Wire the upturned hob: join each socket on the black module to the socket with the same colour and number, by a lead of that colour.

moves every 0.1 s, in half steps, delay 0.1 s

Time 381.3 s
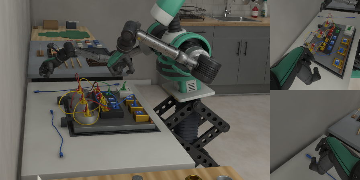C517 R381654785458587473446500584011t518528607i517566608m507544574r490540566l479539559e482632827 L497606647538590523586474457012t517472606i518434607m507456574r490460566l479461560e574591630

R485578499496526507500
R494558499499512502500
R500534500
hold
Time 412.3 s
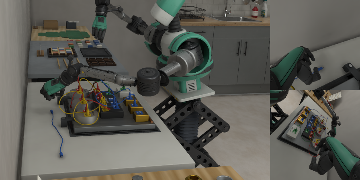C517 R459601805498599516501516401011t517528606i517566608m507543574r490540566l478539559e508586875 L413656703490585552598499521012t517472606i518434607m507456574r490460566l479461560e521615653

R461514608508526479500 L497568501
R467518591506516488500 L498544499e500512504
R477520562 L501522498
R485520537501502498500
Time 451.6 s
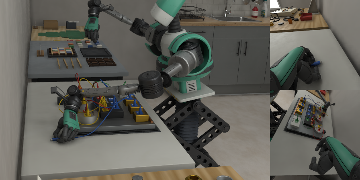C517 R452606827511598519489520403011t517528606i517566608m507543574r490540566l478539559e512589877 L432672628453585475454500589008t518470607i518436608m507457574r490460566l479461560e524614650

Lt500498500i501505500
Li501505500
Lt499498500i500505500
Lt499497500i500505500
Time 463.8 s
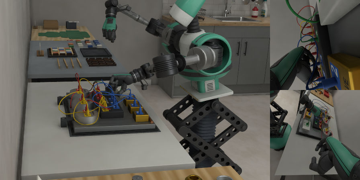C517 R476606832511598519489520403011t517528606i517566608m507543574r490540566l478539559e536589883 L480650716458554427589507455001t517466606i519444608m507456564r490457557l478458551e538597662

L500508500
L500512500m500499500
hold
hold
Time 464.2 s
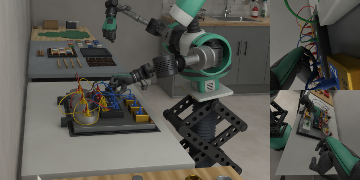C517 R476606832511598519489520403011t517528606i517566608m507543574r490540566l478539559e536589883 L480651717458554427589508455001t516465606i519444608m507455563r490457556l478458551e538598662

hold
L502514501505500503500t503484491i502515490m500501501r500500501l500501501
L502520501512500506500t505476485i505523483
L502524501514502507500t506473481i506525479
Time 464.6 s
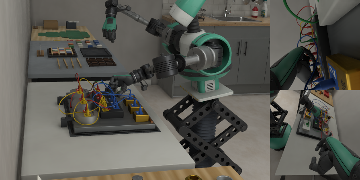C517 R476606832511598519489520403011t517528606i517566608m507543574r490540566l478539559e536589883 L480652717457555428589510455000t515465606i520444608m507455563r490458557l478458551e538599661

L502524501512502506500m500500499r500499499l501500500
L500522500509500505500t508473481i507526478
Ll500499499
hold
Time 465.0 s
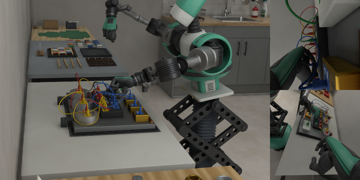C517 R476606832510598519489521403011t517528606i517566608m507543574r490540566l478539559e536589883 L480654717454558432588518456000t513464605i518444609m507455563r490457556l478459552e540601660

hold
L497516501
L497518501
L498508499
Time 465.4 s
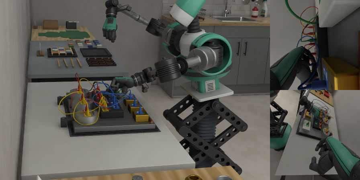C517 R476605832510598519489520403011t517528606i517566608m507543574r490540566l478539559e536589883 L480654717454558433588519456000t513464605i518444609m507455563r490457556l478458551e540601660

L501498498
L498496499t507480488i505520485m500500502r500501502l500501501
L498496499499498502500t505494497i501504494m500501507r500501503l501502505
Lt504506501i499492498m499500508r500502508
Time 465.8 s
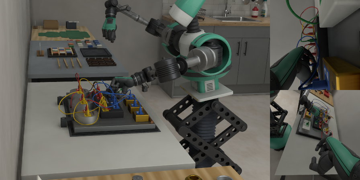C517 R476606832511598519489521403011t517528606i517566608m507543574r490540566l478539559e536589883 L480653717455558432588518456000t514464606i518444609m507456565r490458558l478459552e540601660

Lt504508502i499490499m499501508r500502507
L500500500t503509502i498489500
Lt501505500i499495501m500501503r500501503l500500502
Lt500501499m500500502
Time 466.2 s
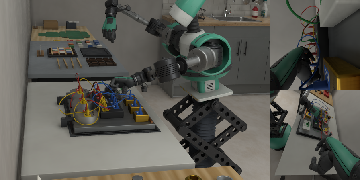C517 R476606832511598519489520403011t517528606i517566608m507543574r490540566l478539559e536589883 L480653717455558432588518457013t518473608i517433607m506457573r490460565l478460556e540601660

L502498501i500501501
L505492507i500501500l500500502
L508484515t500499500i500501500e491490509
L515470528e483484516
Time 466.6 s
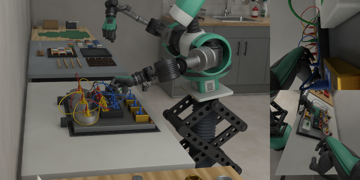C517 R476606832511598519489521403011t517528606i517566608m507543574r490540566l478539559e536589883 L481652718455558432588518457012t518472607i517434608m506457574r490460566l478460559e539600661

L520456539501502498500l501501501
L521440542506502492500
L519428534513502487500
L512418515518504482500
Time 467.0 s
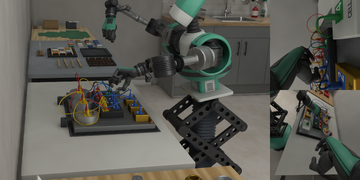C517 R476606832511598519489520403011t517528606i517566608m507543574r490540566l478539559e536589883 L485640726457563436589516456011t518472607i517434608m506457574r490460566l479461560e536596663

L506408496522504480500e529458465
L507400481524504474500e541454458
L514396469528504472500e554462451
L522398453531504469500e568468445
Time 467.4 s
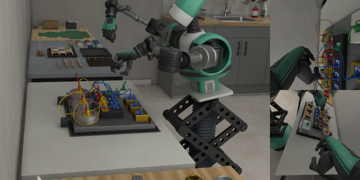C517 R476606832511598519489520403011t517528606i517566608m507543574r490540566l478539559e536589883 L487620724468580450589508456011t518472607i517434608m506457574r490460566l479461560e545588655

L529406434532502467500e575482444
L535418417532500467500e587490443
L541434406533500465500
L544448397533500465500
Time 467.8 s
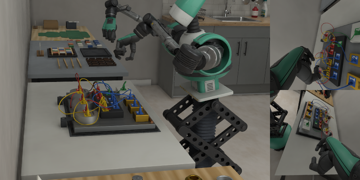C517 R476606832511598519489520403011t517528606i517566608m507543574r490540566l478539559e536589883 L495603708488595471589498455011t518472607i517434608m506457574r490460566l479461560e563585643

L546462391532498467500
L548476388531496466500
L549486386532494464500
L547496385532494464500
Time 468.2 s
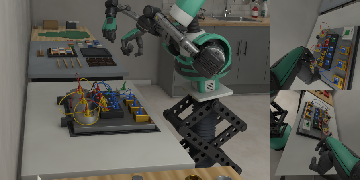C517 R476606832511598519489520403011t517528606i517566608m507543574r490540566l478539559e536589883 L506596686511599495589488456011t518472607i517434608m506457574r490460566l479461560e581588637

L547504385532494464500
L547514385529492465500
L546524391525492468500
L540532408519494476500
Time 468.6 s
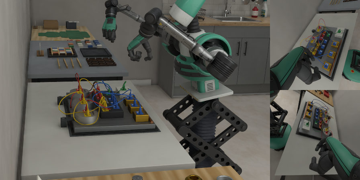C517 R476606832511598519489520403011t517528606i517566608m507543574r490540566l478539559e536589883 L517598663533593518587477456011t518472607i517434608m506457574r490460566l479461560e592590636

L532538429509496487500
L519536458503498495500
L508530479
L503518495
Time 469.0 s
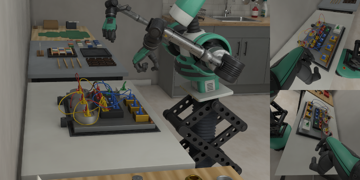C517 R476606832511598519489520403011t517528606i517566608m507543574r490540566l478539559e536589883 L522605653538590523586475457011t518472607i517434608m506457574r490460566l479461560e598591636

hold
hold
hold
L500500500
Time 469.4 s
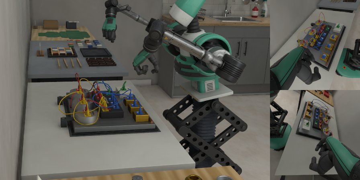C517 R476606832511598519489521403011t517528606i517566608m507543574r490540566l478539559e536589883 L522606653538590522586474457011t518472607i517434608m506457574r490460566l479461560e599591636

hold
hold
hold
hold
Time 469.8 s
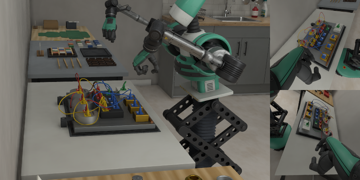C517 R476606832511598519489521403011t517528606i517566608m507543574r490540566l478539559e536589883 L522606653538590522586474457011t518472607i517434608m506457574r490460566l479461560e599591636

hold
hold
hold
hold
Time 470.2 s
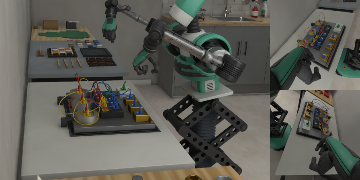C517 R476606832511598519489521403011t517528606i517566608m507543574r490540566l478539559e536589883 L522606653538590522586474457011t518472607i517434608m506457574r490460566l479461560e599591636

done
